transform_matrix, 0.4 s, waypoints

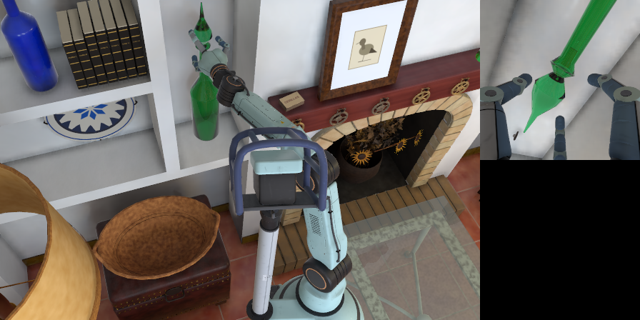R 600 391 910, 93 35 -12, -35 93 -1, 97, tips 0 -57 146, 49 28 147, -49 28 147. Camera -605 351 2007, 56 -5 -83, -4 -100 3
matrix: -0.105 -0.355 0.929 0.600 -0.055 0.935 0.351 0.391 -0.993 -0.014 -0.117 0.910; gripper: 0.097; thumb: 0.000 -0.057 0.146; index: 0.049 0.028 0.147; middle: -0.049 0.028 0.147

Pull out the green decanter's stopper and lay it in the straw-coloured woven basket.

matrix: -0.094 -0.355 0.930 0.627 -0.050 0.935 0.351 0.401 -0.994 -0.014 -0.105 0.910; gripper: 0.098; index: 0.049 0.029 0.147; middle: -0.049 0.029 0.147
